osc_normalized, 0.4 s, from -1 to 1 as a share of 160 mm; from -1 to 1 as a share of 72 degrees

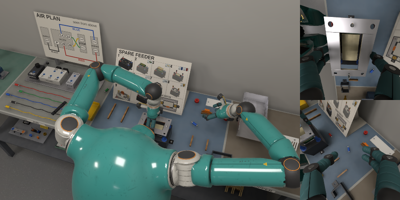R 410 -268 1043, 38 56 -74, 83 -56 0, 60, tips 0 -39 145, 12 38 146, -12 38 146. L 296 -21 992, 0 0 -100, 100 1 0, 97, tips 0 57 146, 12 -56 147, -12 -56 147. Base. Camera -389 -274 2054, 59 23 -77, 33 -94 -3

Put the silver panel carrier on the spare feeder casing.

[0.000, 0.000, 0.000, 0.000, 0.000, 0.000, 0.05, 0.000, 0.000, 0.000, 0.000, 0.000, 0.000, 0.000, 0.000, 0.000, 0.002, 0.000, -0.020, 0.003, 0.002, 0.001, -0.29, 0.000, 0.000, 0.000, 0.000, 0.000, 0.000, 0.000, 0.000, 0.000, 0.000, 0.000, 0.000]
